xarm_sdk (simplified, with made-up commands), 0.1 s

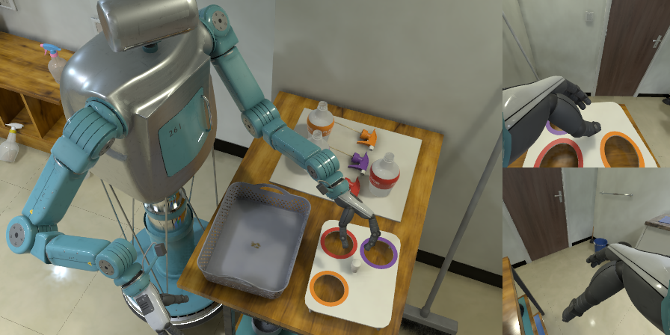R 415 -410 973, 47 40 -79, 64 -77 0, 96, tips 15 -12 123, 21 106 124, 4 106 125. L 660 -4 955, 30 -64 -71, -91 -43 0, 40, tips 15 -19 125, 21 -74 125, 4 -74 125. Base. Camera 808 -778 2151, -33 55 -77, 86 52 0
right.set_servo_cartesian([415.1, -410.1, 973.2, -179.8, -37.9, 39.8])
right.set_gripper_position(850)
right.move_thumb(15.0, -12.0, 123.1)
right.move_index(21.2, 105.6, 124.2)
right.move_middle(4.1, 106.3, 125.3)
left.set_servo_cartesian([659.9, -4.0, 954.7, -179.9, -45.1, -64.9])
left.set_gripper_position(356)
left.move_thumb(15.3, -19.2, 124.6)
left.move_index(21.1, -74.3, 124.9)
left.move_middle(4.2, -74.5, 125.0)
base.move(0.0, 0.0, 0.0)

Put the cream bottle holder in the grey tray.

right.set_servo_cartesian([415.0, -410.2, 972.8, -179.8, -37.9, 39.8])
left.set_servo_cartesian([658.9, 16.8, 933.0, -179.9, -45.2, -65.4])
left.set_gripper_position(358)
left.move_thumb(14.8, -19.7, 123.8)
left.move_index(21.0, -74.6, 124.8)
left.move_middle(4.2, -74.7, 125.1)
